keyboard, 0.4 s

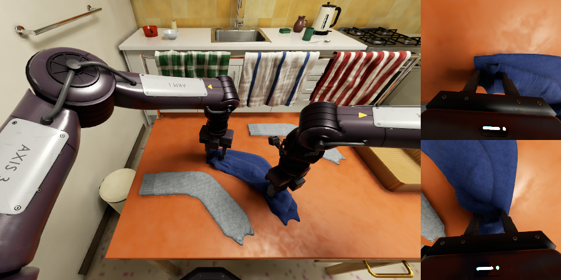R 216 494 253, 0 100 0, 91 0 42, 45. L 20 494 400, 0 100 -1, 97 0 -25, 50. Base. Head 0 46. Camera 1358, 0 72 69, 100 0 0

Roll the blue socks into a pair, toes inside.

R> d2 r40 s6 q10 z5 L> a4 r40 s1 z10
